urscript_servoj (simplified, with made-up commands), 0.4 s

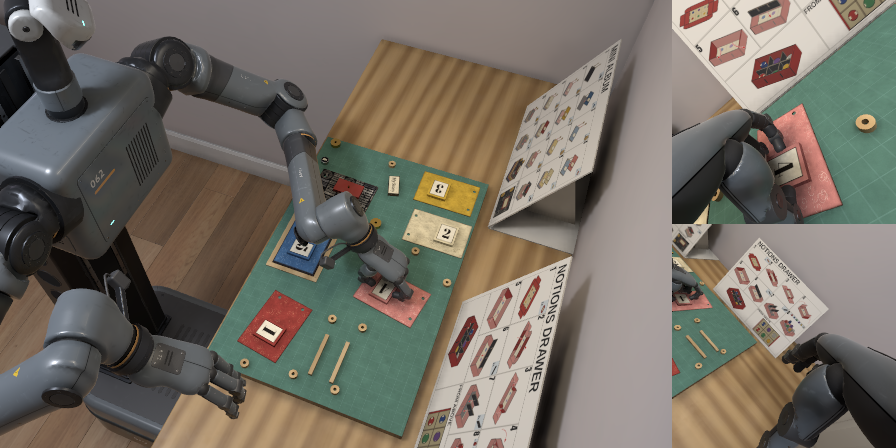R joints 5 75 28 119 -95 90 -169, 439 -302 305, -1 0 -100, 97 25 0, 96, tips 17 -13 122, 29 106 123, 6 107 125, -18 107 121. L joints 34 41 -52 106 19 -75 63, 597 114 19, -1 2 -100, -100 -2 1, 23, tips 17 -19 108, 26 -74 108, 6 -44 66, -13 -40 58. Torso joints 639. Base. Camera 760 -568 1205, -22 55 -81, 93 38 0
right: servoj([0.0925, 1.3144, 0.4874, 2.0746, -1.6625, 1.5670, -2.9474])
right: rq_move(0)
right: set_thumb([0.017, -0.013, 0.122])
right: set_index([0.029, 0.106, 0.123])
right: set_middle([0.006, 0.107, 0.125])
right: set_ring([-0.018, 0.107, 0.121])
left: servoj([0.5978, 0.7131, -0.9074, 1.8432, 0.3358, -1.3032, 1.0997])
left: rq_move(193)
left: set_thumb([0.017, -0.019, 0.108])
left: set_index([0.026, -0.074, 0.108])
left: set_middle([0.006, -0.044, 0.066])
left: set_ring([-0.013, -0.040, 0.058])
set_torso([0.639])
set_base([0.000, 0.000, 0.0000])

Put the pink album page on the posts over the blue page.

right: servoj([0.0913, 1.3138, 0.4888, 2.0761, -1.6627, 1.5673, -2.9469])
left: servoj([0.6187, 0.7488, -0.9014, 1.8806, 0.3876, -1.2984, 1.0620])
left: rq_move(231)
left: set_thumb([0.018, -0.026, 0.106])
left: set_index([0.026, -0.067, 0.107])
left: set_middle([0.006, -0.044, 0.064])
left: set_ring([-0.013, -0.041, 0.058])
set_base([0.000, 0.000, -0.0004])
